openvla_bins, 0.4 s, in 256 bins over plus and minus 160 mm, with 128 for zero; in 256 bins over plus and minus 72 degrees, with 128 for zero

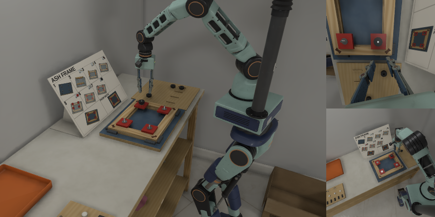R -95 -105 1517, -3 86 50, -99 -8 7, 40. Base. Camera 772, 4 -86 -50

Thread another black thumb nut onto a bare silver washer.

134 115 152 130 71 95 74 128 128 128
